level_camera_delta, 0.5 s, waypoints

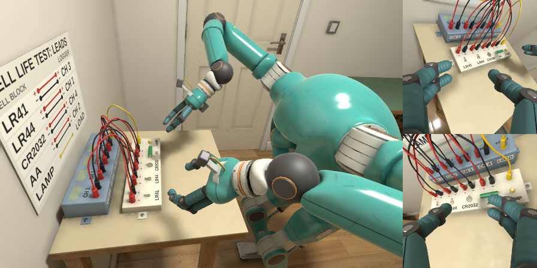R -69 376 609, -65 67 -35, -15 34 93, 54, tips 0 -36 145, 12 35 147, -12 35 147. L -7 352 346, -67 57 47, 32 -35 88, 55, tips 0 36 145, 12 -35 147, -12 -35 147. Base. Camera 526, 5 55 83, 100 -8 0

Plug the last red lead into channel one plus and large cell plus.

R495487606496460509501t500500500i500501500m500500500 L500500500500500500501t500500500i500499500m500500500
